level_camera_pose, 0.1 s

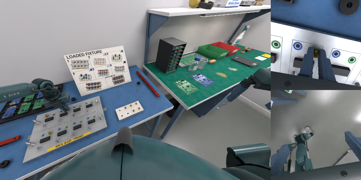R 420 265 200, 0 100 0, 96 -1 -29, 110. L -446 505 320, 0 100 0, 90 0 43, 11. Base. Camera 534, 0 72 70, 100 0 0
R605566300500600500596499471110 L388626330500600500590500543011 B500500500

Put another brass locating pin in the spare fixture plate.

R605566300500600499596500471110 L388626330500600500590500543025
